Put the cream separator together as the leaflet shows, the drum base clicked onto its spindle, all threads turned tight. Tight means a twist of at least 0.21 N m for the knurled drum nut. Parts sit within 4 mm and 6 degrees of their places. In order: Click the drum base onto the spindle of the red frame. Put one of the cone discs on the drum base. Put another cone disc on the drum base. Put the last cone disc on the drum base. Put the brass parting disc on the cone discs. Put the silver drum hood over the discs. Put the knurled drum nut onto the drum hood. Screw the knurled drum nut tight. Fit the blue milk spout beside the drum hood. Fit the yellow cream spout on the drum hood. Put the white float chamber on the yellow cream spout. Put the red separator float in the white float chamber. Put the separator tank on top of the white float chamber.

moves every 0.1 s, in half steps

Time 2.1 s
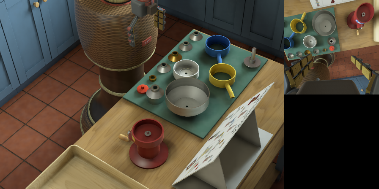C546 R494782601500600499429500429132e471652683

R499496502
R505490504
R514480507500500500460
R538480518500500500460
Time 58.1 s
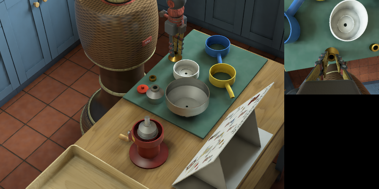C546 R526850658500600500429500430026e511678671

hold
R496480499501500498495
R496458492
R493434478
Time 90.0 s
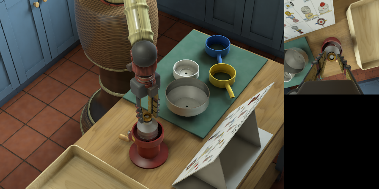C546 R492806525500600500427500431042e478693620

R499494504500394500500
R501496503500392500500
R501496503500392500500
R501496503500394500500
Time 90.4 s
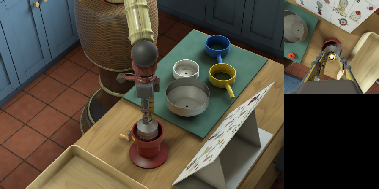C546 R492806524499600500497500400042e478693620

R499494502501400498500
R499496504501436498500
R499496504498476499500
hold
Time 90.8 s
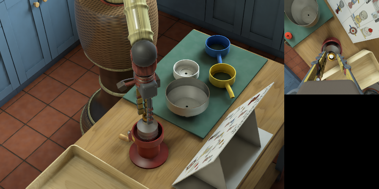C546 R492806524500600500535500406042e478693620

R501496504500500500460
R501498504500500500460
R499498502500500500460
hold
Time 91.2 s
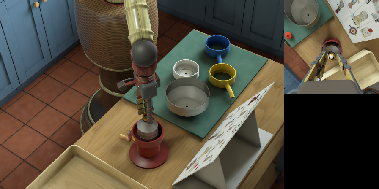C546 R492806524500600500535500406042e478693620

hold
R501494504500500500460
hold
hold
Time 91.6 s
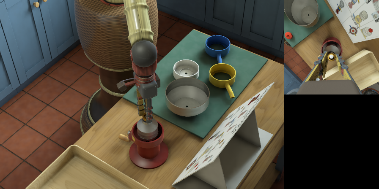C546 R492806524500600500535500406030e478693620

hold
hold
hold
hold
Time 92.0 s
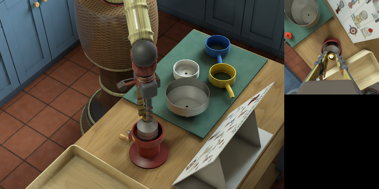C546 R492806524500600500535500406029e478693620

R501494504500508500500
R501496504500544500500
R501496504500584500500
R501496504500604500500
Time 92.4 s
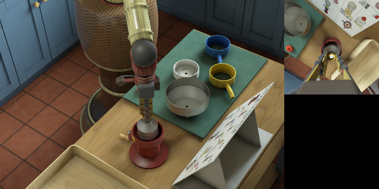C546 R492806524500600500496500400029e478693620

R501496504499608502500
R501496504499610502500
R501496504500608500500
R501496503500608500500
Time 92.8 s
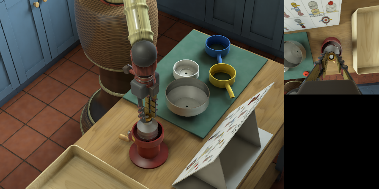C546 R492806524500600500426500433029e478693620

R501496503500608500500
R501496503500608500500
R501496503500608500500
R501496503500608500500
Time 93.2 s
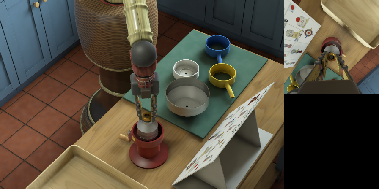C546 R492806525500600501400500505029e478693619

R501496503499608502500
R501496503499608502500
R501496503499608502500
R501496503499606502500
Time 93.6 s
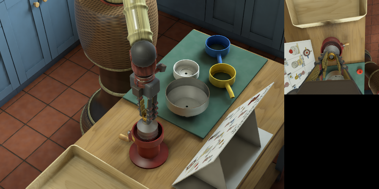C546 R492806525500600500433500574029e478693620

R501496503499606502500
R501496503500608500500
R499496502500608500500
R499496502502608501500
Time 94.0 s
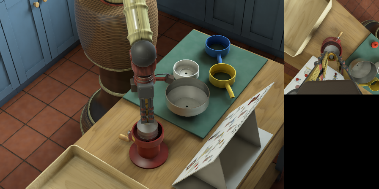C546 R492806525501600500505500600029e478693620

R499496502502608501500
R499496502500608500500
R499496502499608502500
R499496502501608503500
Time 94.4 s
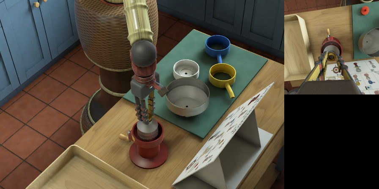C546 R492806525500600500574500567029e478693620

R499496502500600500513
R499496502500564500500
hold
hold
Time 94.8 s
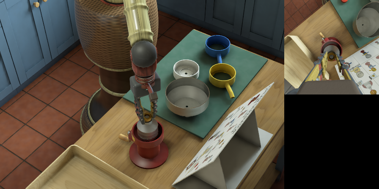C546 R492806524500600500594500534034e478693619

hold
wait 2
R501496504
hold
hold
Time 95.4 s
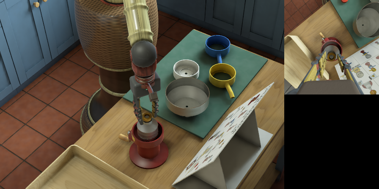C546 R492806524500600500594500535042e478693620

R499496504500458500500
R499496504498414499500
R501496504498394499500
R501496504500392500500
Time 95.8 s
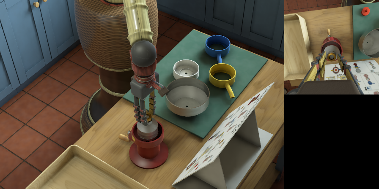C546 R492806525500600500558500581042e478693620

R501496503500392500500
R499496502501392498500
R499496504501392498500
R499496504500392500500
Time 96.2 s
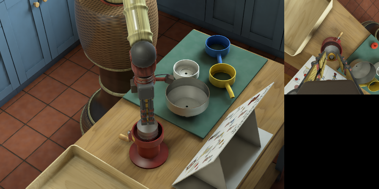C546 R492806525501600500483500599042e478693619

R501496503498394499500
R501496503498394499500
R499496504500392500500
R499496504500392500500
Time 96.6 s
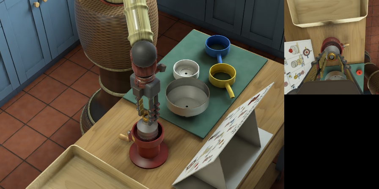C546 R492806525500600500418500558042e478693620

R501496503501392498500
R501496503500394500500
R499496504500394500500
R499494504500392500500
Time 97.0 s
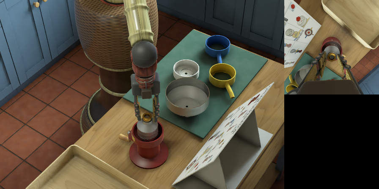C546 R492806525500600501401500484042e478693619

R499494502499392497500
R501496503499392497500
R501498504500394500500
R501496504500394500500
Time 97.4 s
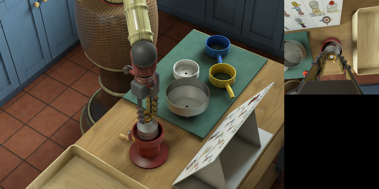C546 R492806525500600501442500419042e478693619

R501496503500392500500
R499496502498392499500
R499496504498392499500
R499494504500400500500
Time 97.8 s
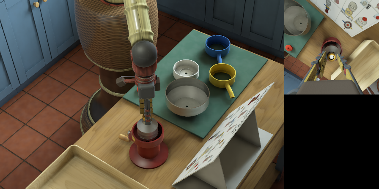C546 R492806525500600500516500401042e478693620

R501496504500436500500
R501496503
hold
R499494502500500500460
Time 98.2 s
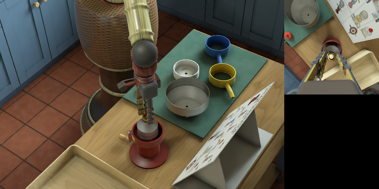C546 R492806524499600500535500406042e478693620

R499496504500500500460
R499496504500500500460
hold
R501496503
R501496503500502500460
